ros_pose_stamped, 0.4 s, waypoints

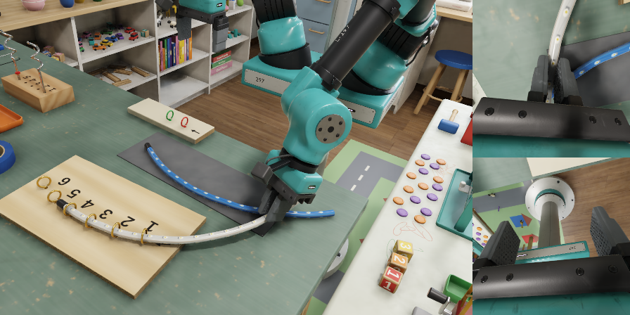R 510 -146 234, 0 0 -100, -7 -100 0, 94. L 732 186 53, 34 -15 -93, -40 -92 0, 12. Camera 1208 370 530, -71 -40 -59, -54 84 7
right_pose: {position: {x: 0.5096, y: -0.1463, z: 0.2340}, orientation: {x: 0.999, y: -0.034, z: 0.000, w: 0.000}}
right_gripper: {position: 0.0940}
left_pose: {position: {x: 0.7325, y: 0.1859, z: 0.0535}, orientation: {x: 0.961, y: -0.201, z: 0.185, w: 0.041}}
left_gripper: {position: 0.0119}

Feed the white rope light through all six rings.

right_pose: {position: {x: 0.5097, y: -0.1463, z: 0.2339}, orientation: {x: 0.999, y: -0.034, z: 0.000, w: 0.000}}
left_pose: {position: {x: 0.7594, y: 0.1713, z: 0.0539}, orientation: {x: 0.952, y: -0.243, z: 0.183, w: 0.047}}
left_gripper: {position: 0.0000}
